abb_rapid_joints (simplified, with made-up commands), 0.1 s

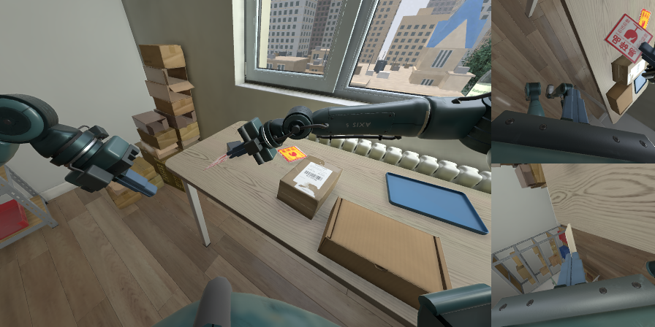R joints 108 43 -111 107 -78 25 -86, 520 -30 173, 38 71 -59, -37 -47 -80, 0. L joints 65 58 -45 120 103 -89 61, 393 163 179, 7 -51 -86, 0 -86 51, 0. Torso joints 257. Base. Head -8 38. Camera 115 -12 448, 78 -11 -61, -14 -99 0
T_ROB_R: MoveAbsJ [108.5,42.8,-110.7,107.3,-77.7,24.9,-85.7], v10, fine, tool0;
T_ROB_R: g_MoveTo 0.0;
T_ROB_L: MoveAbsJ [65.3,57.5,-44.7,120.1,102.6,-88.6,61.2], v10, fine, tool0;
T_ROB_L: g_MoveTo 0.0;
Set_torso [257.2];
Set_base [0.0,0.0,0.0];
Set_head [-8.1,37.8];

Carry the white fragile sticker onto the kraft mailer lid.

T_ROB_R: MoveAbsJ [100.5,47.3,-102.7,109.8,-68.4,25.7,-103.3], v400, fine, tool0;
T_ROB_R: g_MoveTo 0.1;
T_ROB_L: g_MoveTo 0.4;
Set_base [-0.2,-0.1,0.0];
